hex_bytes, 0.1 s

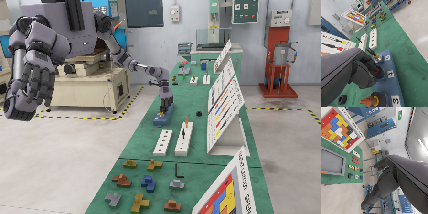R -348 222 646, -28 82 -50, 69 -19 -70, 96, tips 15 -12 123, 26 105 124, 5 106 125, -16 106 122, -40 102 103. L -12 604 1448, 1 100 0, -16 0 99, 14, tips 6 -35 122, 22 -68 126, 5 -59 123, -12 -43 56, -28 -40 51. Base. Camera 666, -2 38 93, 100 6 0

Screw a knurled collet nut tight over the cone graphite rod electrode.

8008008008008008000008008008008008008008008008008008008008008008008008047F87FD7FF7AAD90800800800800800800800800800800800800800800800800800800
